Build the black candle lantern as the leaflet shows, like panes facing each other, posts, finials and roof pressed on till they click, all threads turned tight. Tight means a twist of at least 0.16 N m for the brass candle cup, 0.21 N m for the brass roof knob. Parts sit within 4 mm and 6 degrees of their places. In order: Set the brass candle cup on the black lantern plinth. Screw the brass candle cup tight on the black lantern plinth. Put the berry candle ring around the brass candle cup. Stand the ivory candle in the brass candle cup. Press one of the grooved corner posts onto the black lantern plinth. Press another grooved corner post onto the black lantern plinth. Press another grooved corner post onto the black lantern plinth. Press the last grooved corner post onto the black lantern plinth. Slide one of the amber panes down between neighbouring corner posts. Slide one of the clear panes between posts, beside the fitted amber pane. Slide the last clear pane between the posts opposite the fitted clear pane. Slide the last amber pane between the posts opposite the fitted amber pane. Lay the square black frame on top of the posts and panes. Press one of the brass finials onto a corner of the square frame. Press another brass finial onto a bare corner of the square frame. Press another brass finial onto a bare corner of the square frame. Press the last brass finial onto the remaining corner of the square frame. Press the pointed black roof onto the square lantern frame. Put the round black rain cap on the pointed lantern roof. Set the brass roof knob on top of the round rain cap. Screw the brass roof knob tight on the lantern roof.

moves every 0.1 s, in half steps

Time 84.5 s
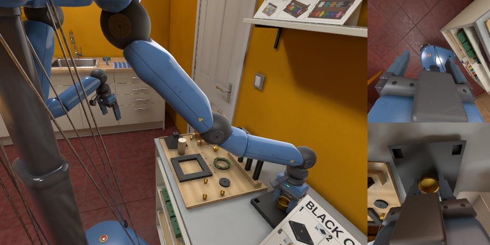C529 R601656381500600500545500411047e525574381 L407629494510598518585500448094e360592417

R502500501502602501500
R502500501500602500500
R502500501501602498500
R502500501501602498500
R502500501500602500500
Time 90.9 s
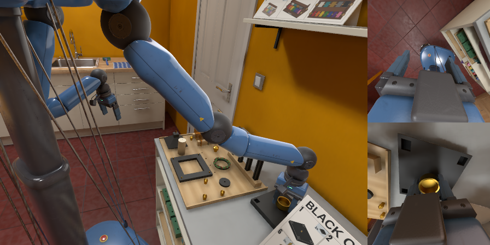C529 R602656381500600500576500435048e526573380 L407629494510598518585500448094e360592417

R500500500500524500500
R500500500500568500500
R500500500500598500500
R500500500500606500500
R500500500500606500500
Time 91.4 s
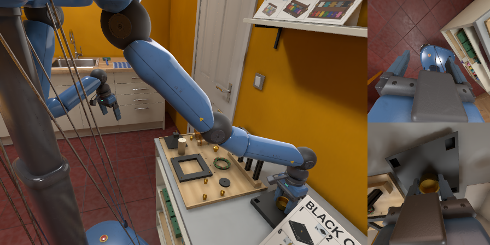C529 R602656381500600500522500402048e526573380 L407629494510598518585500448094e360592417

R500500500500606500500
R500500500500606500500
R500500500500608500500
R499500502500608500500
R499500502502606501500
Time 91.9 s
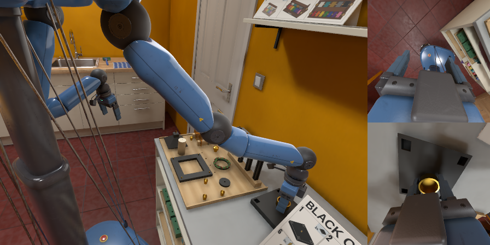C529 R602656381500600500428500430048e525574380 L407629494510598518585500448094e360592417

R499500502502606501500
R499500502500608500500
R499500502500608500500
R499500502500606500500
R500500503500584500500
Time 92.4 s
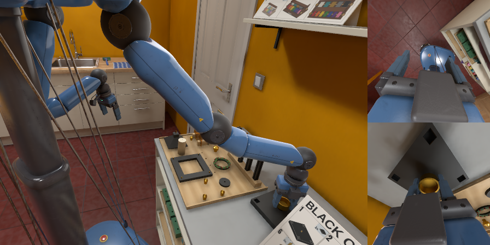C529 R602656381500600500403500524048e525574381 L407629494510598518585500448094e360592417

R500500500500540500500
R498500499500512500506
hold
hold
hold
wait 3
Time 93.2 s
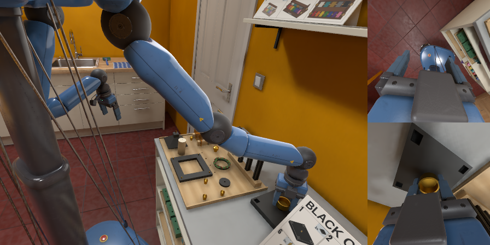C529 R602656381500600500409500541047e525574381 L407629494510598518585500448094e360592417

R498500499500544500500
R500500500500582500500
R500498500500562500500
R500498500501524498500
hold
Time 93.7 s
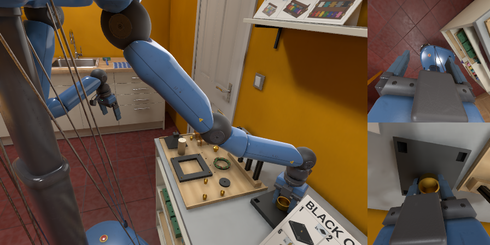C529 R602656381500600501431500573047e525574380 L407629494510598518585500448094e360592417

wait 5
R502498501
hold
hold
R502498501500502500511
hold
hold
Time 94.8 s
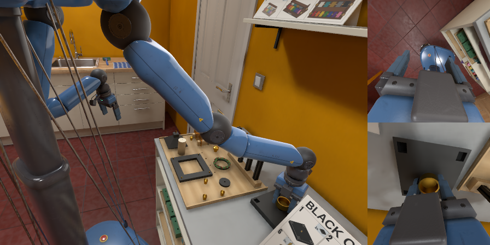C529 R602656381500600500432500573047e525574380 L407629494510598518585500448094e360592417

hold
hold
hold
R498498499
hold
hold
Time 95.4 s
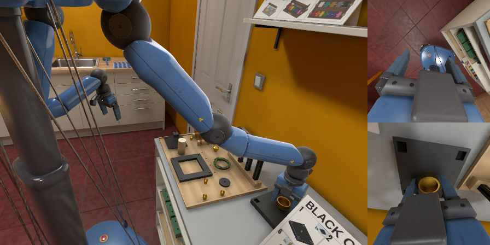C529 R602656381500600501432500573058e525574380 L407629494510598518585500448094e360592417

hold
hold
R500486500
R500470500
R498454503500498500500
R491444509500494500500
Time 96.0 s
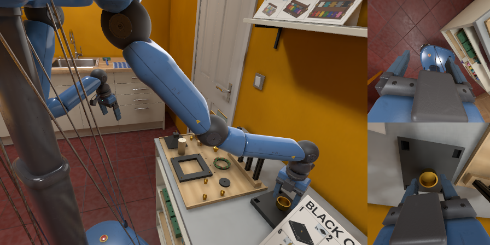C529 R602648382501600501431500573058e523576381 L407629494510598518585500448094e360592417

R476450522500482500500
R459464540500472500536
R449478547498466499500
R443490548498464499500
R440494546501464498500
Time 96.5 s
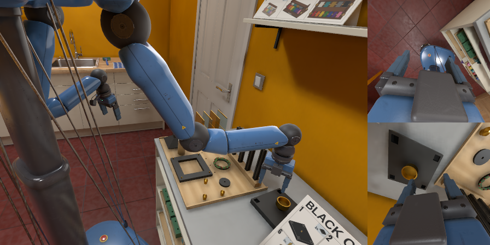C529 R589641393502600500414502550080e510585384 L407629494510598518585500448094e360592417

R437492543501464498500
R433490538498464499500
R431488534498464499500
R429486533501464498500
R429484530501464498500
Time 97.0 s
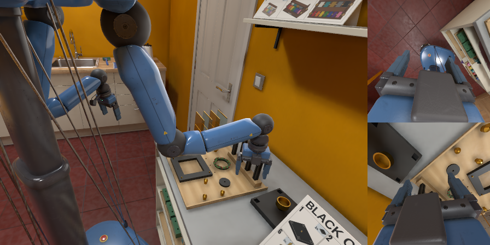C529 R570637403505600501402504518094e493593386 L407629494510598518585500448094e360592417

R433484528500464500500
R439486527498464499500
R446490527498464499500
R452494529500464500500
R461498534499464502500
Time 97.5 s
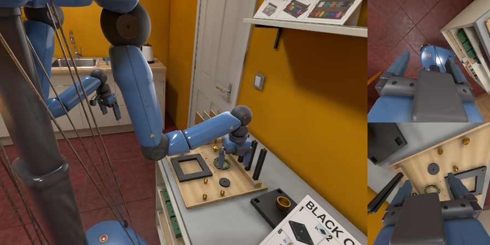C529 R556634410506600502401506486094e479596385 L407629494510598518585500448094e360592417

R468500534499464502500
R476506537500464500500
R481510540499464502500
R488516543499464502500
R495520548499466502500
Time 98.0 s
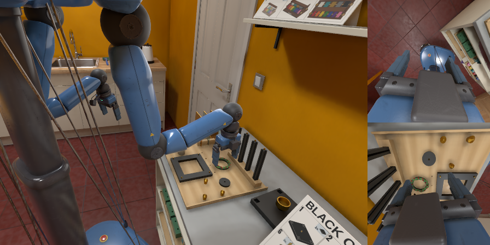C529 R550637422504600502414505450094e477597386 L407629494510598518585500448094e360592417

R500524552499466502500
R502526556499464502500
R501528557499464502500
R498528558499464502500
R496528556499464502500
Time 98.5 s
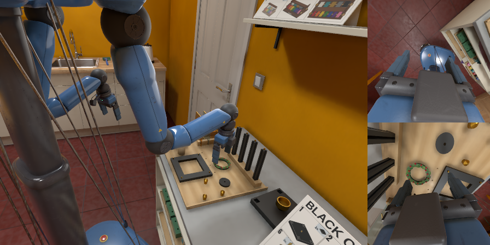C529 R550644436502600501433502426094e482595392 L407629494510598518585500448094e360592417

R495530555499466502500
R493536551499468502500
R491540543500474503500
R494536525500484503500
R497528510500492500500
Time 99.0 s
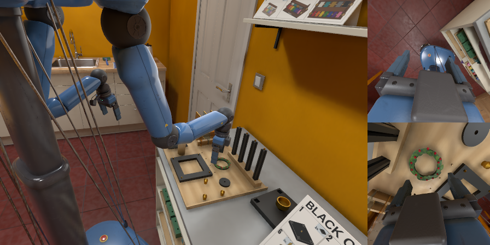C529 R548655448500600500455500410094e486593398 L407629494510598518585500448094e360592417

R499516502
hold
R500500500
hold
hold
R500512500
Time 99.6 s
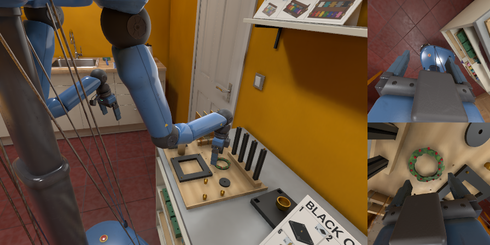C529 R548656448500600500456500410094e486593398 L407629494510598518585500448094e360592417

R503524500
R513528492
R528524485
R531514485
R527504487
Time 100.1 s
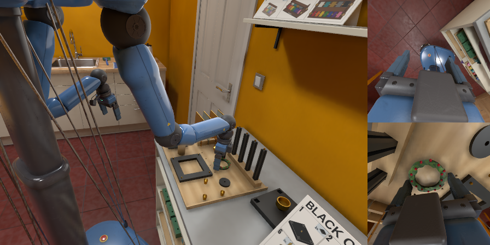C529 R552662446500600500456500410094e489592399 L407629494510598518585500448094e360592417

R515500493
R504498498
hold
R500498500500500500460
R500500500500500500460
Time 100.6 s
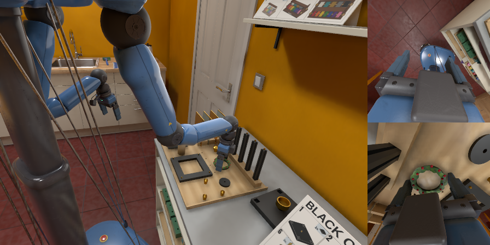C529 R554662445500600500456500410094e490592399 L407629494510598518585500448094e360592417

R500500500500500500460
hold
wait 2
R500498500500500500460
R500498500500500500490
R500500500500500500490
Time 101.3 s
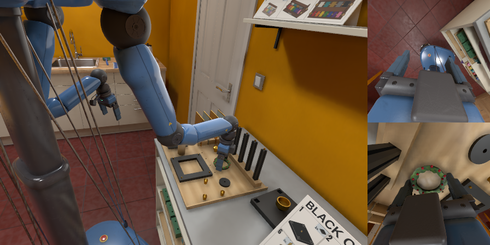C529 R554662445500600500456500410089e490592399 L407629494510598518585500448094e360592417

R500500500500500500490
hold
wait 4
R500488500
R501474498
R504458491
